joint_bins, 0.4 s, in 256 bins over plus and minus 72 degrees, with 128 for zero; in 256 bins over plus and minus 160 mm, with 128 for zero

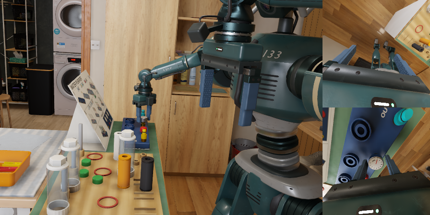R joints 94 118 -116 83 -89 67 -145, 132 -687 70, 0 0 -100, -94 -34 0, 51. L joints 139 50 -115 116 123 -91 59, 362 207 374, 0 0 -100, 0 -100 0, 110. Torso joints 478. Base. Camera 713 658 515, -43 -87 -25, -90 43 7

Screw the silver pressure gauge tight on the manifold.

126 127 128 128 130 127 104 80 128 128 128 128 128 128 128 255 128 128 128 128
